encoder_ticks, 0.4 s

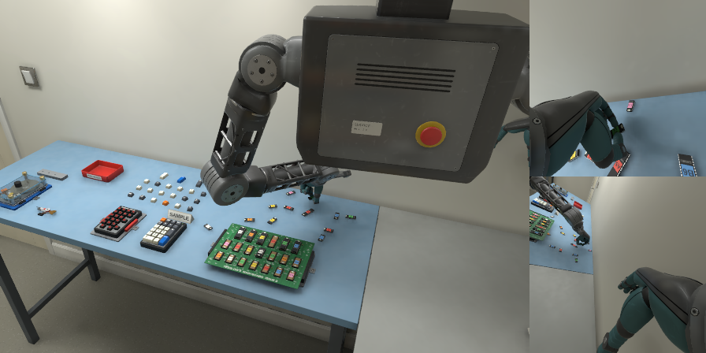R joints -5 128 -36 128 3 17 76, 353 -382 308, 1 -1 -100, 64 77 0, 96, tips 15 -12 123, 21 106 124, 4 106 125, -13 107 122. L joints -1 24 -44 101 -20 -75 80, 407 160 29, 0 0 -100, -88 -48 0, 4, tips 17 -33 106, 18 -60 108, 7 -44 69, -10 -40 61. Torso joints 575. Base. Camera -721 81 803, 83 19 -52, 23 -97 1
1990,3500,1634,3507,2082,2246,2917,96,15,-12,123,21,106,124,4,106,125,-13,107,122,2034,2320,1552,3200,1817,1199,2960,4,17,-33,106,18,-60,108,7,-44,69,-10,-40,61,575,0,0,2048

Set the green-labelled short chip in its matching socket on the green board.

1989,3498,1634,3506,2082,2245,2917,96,15,-12,123,21,106,124,4,106,125,-13,107,122,1875,2378,1586,3350,1746,1085,3104,0,17,-35,105,19,-56,107,7,-44,66,-10,-41,60,576,0,0,2048
